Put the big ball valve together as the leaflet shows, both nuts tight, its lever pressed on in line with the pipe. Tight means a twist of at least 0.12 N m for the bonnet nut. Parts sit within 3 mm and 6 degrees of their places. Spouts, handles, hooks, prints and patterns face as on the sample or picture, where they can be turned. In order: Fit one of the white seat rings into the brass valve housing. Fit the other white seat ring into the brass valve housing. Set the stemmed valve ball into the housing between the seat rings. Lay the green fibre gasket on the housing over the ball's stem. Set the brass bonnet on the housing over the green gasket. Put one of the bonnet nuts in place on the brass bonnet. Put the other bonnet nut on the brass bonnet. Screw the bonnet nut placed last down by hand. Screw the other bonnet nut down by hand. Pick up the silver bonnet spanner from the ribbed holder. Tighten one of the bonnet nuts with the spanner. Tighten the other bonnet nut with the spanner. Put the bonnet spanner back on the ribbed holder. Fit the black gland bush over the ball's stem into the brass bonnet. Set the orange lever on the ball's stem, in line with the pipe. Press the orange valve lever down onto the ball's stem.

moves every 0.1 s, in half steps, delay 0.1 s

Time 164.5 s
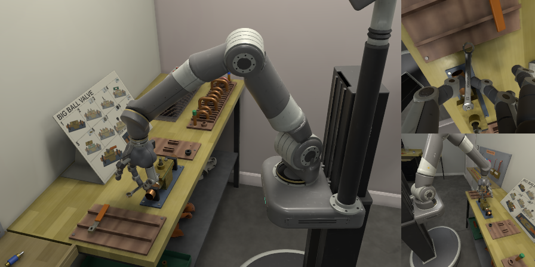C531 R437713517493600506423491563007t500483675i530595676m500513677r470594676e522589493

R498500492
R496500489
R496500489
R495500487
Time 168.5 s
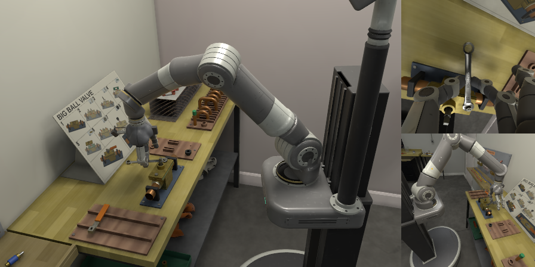C531 R436713553503600508501492600007t500483675i530595676m500513677r470594676e506600497

R507500508500508500500
R500500512500516500500
R499500514500522500500
R501500518500528500500
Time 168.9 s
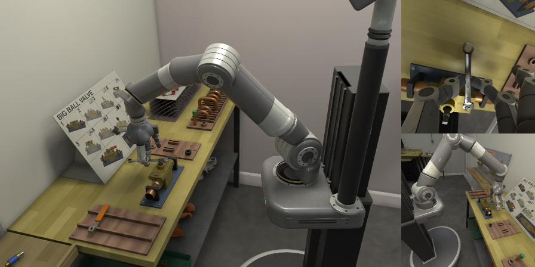C531 R436713555504600508510492599007t500483675i530595676m500513677r470594676e505600497

R502500520500530500500
R502500520500530500500
R504498519500530500500
R506500519500530500500
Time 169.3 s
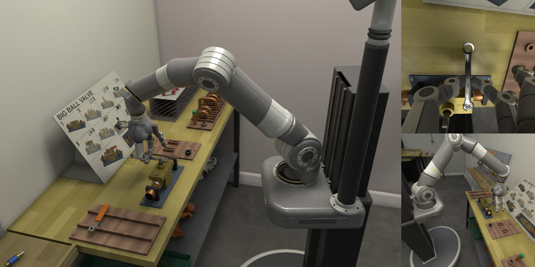C531 R437713559506600506532492594007t500483675i530595676m500513677r470594676e503602498

R508500518500530500500
R507500517500530500500
R508498518500530500500
R510500517500530500500
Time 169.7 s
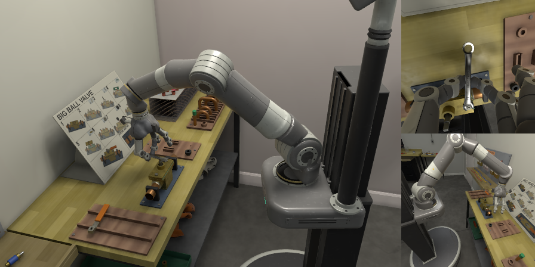C531 R439713563507600505554492584007t500483675i530595676m500513677r470594676e500604498

R512500516500530500500
R511500515500528500500
R507500508500516500500
hold
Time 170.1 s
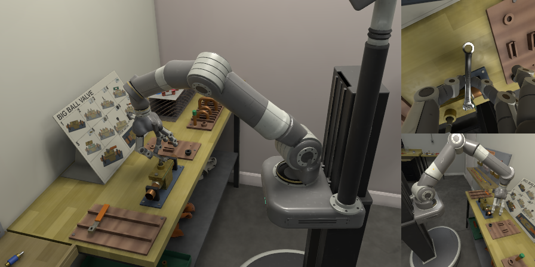C531 R441713566508600503570492571007t500483675i530595676m500513677r470594676e499606499

R500498500502500499500
hold
R500500500500500500500
R503500501500502500500
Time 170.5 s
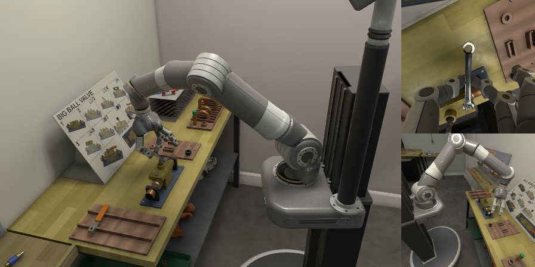C531 R441713566509600504571491570007t500483675i530595676m500513677r470594676e498606498

R508500507500516500500
R511500512500530500500
R515500514500534500500
R520500514500534500500
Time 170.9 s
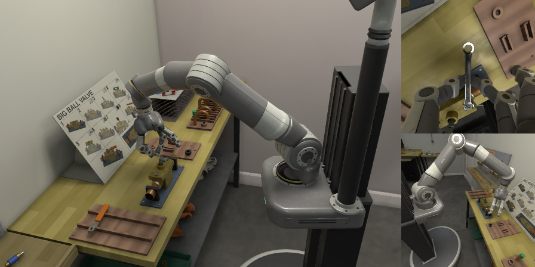C531 R443713568509600502581491558007t500483675i530595676m500513677r470594676e498607498

R520500511500536500500
R520500511500536500500
R519500510500536500500
R521498509500536500500
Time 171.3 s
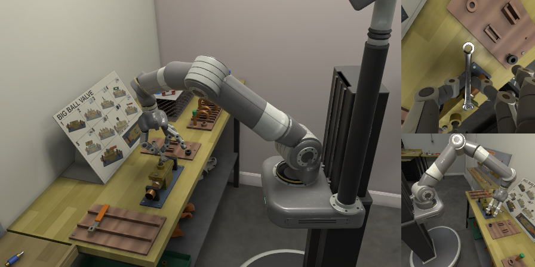C531 R447713571509600500594492534007t500483675i530595676m500513677r470594676e497608498

R522498506500534500500
R521500504500532500500
R513500502500520500500
hold
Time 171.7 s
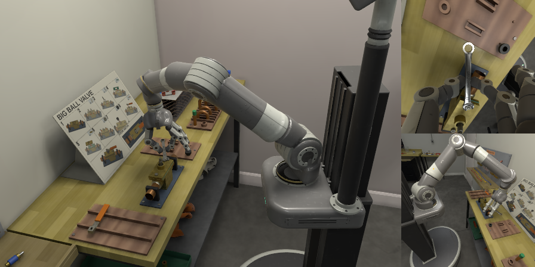C531 R452713572508600498599492509007t500483675i530595676m500513677r470594676e496609497

hold
R509500499500512500500
R517500502500524500500
R519500501500530500500
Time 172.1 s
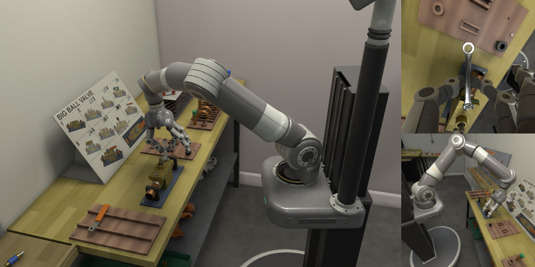C531 R453713573508600497600492502007t500483675i530595676m500513677r470594676e496609497

R518500499500530500500
R520500498500528500500
R520500498500528500500
R519498496500530500500
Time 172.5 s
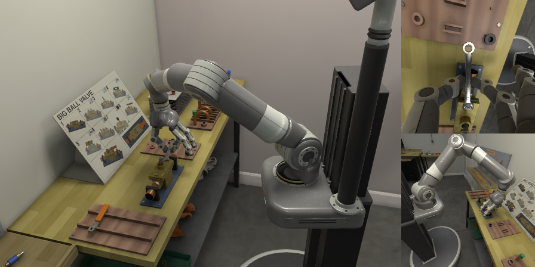C531 R457713572507600495597492479007t500483675i530595676m500513677r470594676e496609495

R518500495499530498500
R518500495497528499500
R517500493500526500500
R510498494500516500500
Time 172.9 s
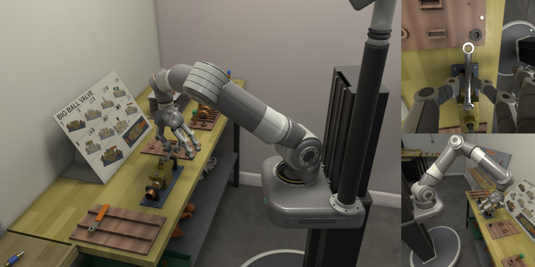C531 R461713572506600493590492458007t500483675i530595676m500513677r470594676e496610493

hold
hold
hold
R505500497500508500500
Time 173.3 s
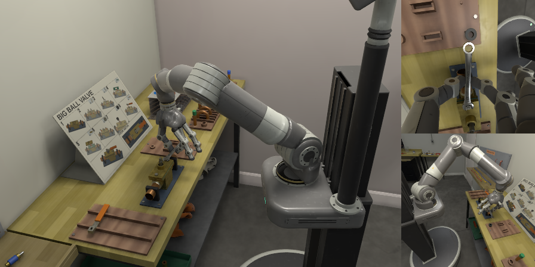C531 R462713571506600493588492454007t500483675i530595676m500513677r470594676e496610491

R509500495500516500500
R510500494500518500500
R510500494500516500500
hold
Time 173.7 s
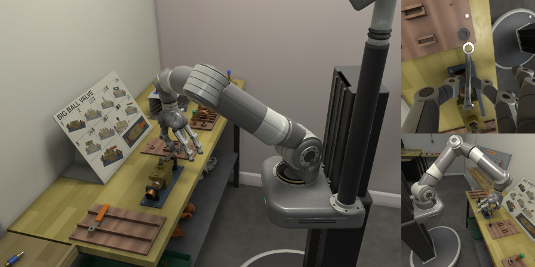C531 R464713570505600492582492444007t500483675i530595676m500513677r470594676e496611490

R501500497500502500500
hold
hold
R497500502500494500500
R493500504500488500500
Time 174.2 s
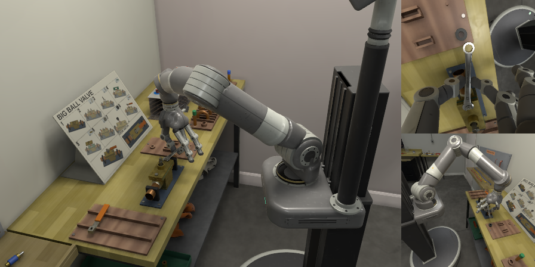C531 R464713570505600492581492442007t500483675i530595676m500513677r470594676e496611489

R494498501500490500500
hold
R500500500
R499500503
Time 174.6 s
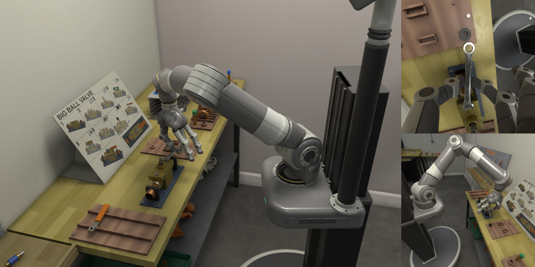C531 R463713570505600493584492447007t500483675i530595676m500513677r470594676e496610490

R500500504
R502498508
R504498511
R503500514
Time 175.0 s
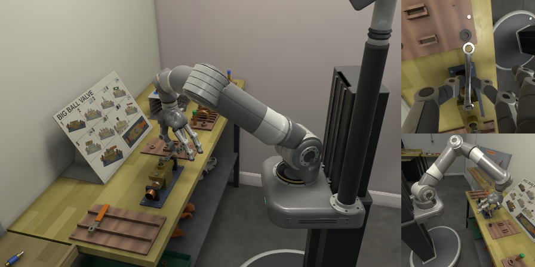C531 R464713571505600493584492447007t500483675i530595676m500513677r470594676e496610491

R503500514
R503500514
hold
hold
